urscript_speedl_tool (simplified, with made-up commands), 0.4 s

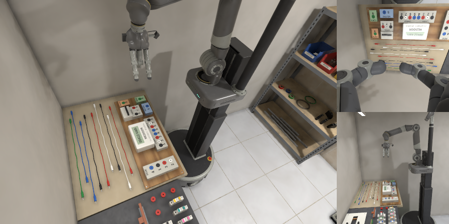R -101 554 771, -8 99 7, 37 10 -93, 24, tips 0 -25 158, 30 125 157, 0 23 160, -30 125 157. Base. Camera 1952, 8 76 64, 99 -11 0

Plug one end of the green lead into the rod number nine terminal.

speedl(in_tool([-0.076, 0.141, 0.054, 0.60, -0.59, 0.16]), a=5)
rq_move(214)
set_thumb([0.000, 0.000, 0.000])
set_index([0.000, 0.000, 0.000])
set_middle([0.000, 0.000, 0.000])
set_ring([0.000, 0.000, 0.000])
set_base([0.000, 0.000, 0.000])
